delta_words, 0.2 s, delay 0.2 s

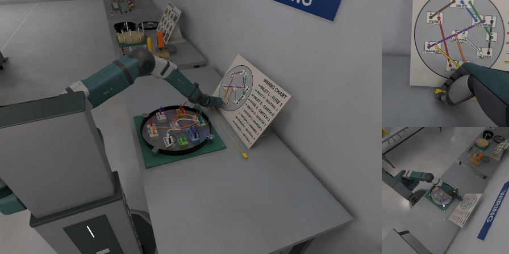R 133 752 1079, 0 80 61, 100 -1 1, 1, tips 17 34 124, 16 57 125, 6 44 68. Base. Camera 766, 0 65 76, 100 0 0

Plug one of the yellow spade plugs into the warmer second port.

R left 21 down 2 away 28 ccw 3 close 1t499508498i501494498m500500496 B500500500
